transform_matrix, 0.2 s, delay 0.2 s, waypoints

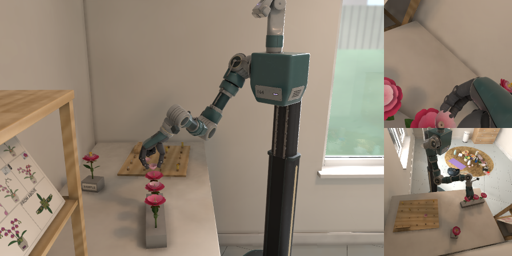R 597 -176 200, 0 0 -100, 79 -61 0, 29, tips 15 25 124, 24 69 125, 6 68 125, -10 43 56, -22 42 51. Base. Camera 1376 856 727, -67 -69 -28, -72 69 0
matrix: 0.607 0.795 0.001 0.597 0.795 -0.607 0.000 -0.176 0.000 0.001 -1.000 0.200; gripper: 0.029; thumb: 0.015 0.025 0.124; index: 0.024 0.069 0.125; middle: 0.006 0.068 0.125; ring: -0.010 0.043 0.056; little: -0.022 0.042 0.051
base: 0.000 0.000 0.000

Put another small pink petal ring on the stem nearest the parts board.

gripper: 0.014; thumb: 0.016 0.033 0.122; index: 0.023 0.064 0.124; middle: 0.006 0.064 0.124
base: 0.000 0.000 0.001
